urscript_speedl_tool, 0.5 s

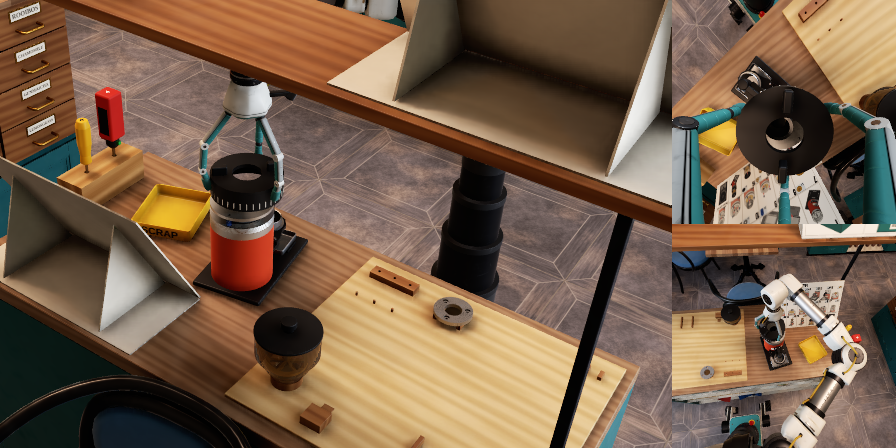R -106 916 1407, 0 100 0, -22 0 -98, 126, tips 0 -68 199, 60 36 199, -60 36 199. Base. Camera 1991, 4 58 81, 100 -6 0

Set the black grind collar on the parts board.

speedl(in_tool([0.190, 0.079, 0.002, 0.00, 0.00, 0.00]), a=5)
rq_move(93)
set_thumb([0.000, 0.000, 0.000])
set_index([0.000, 0.000, 0.000])
set_middle([0.000, 0.000, 0.000])
set_base([0.000, 0.000, 0.000])
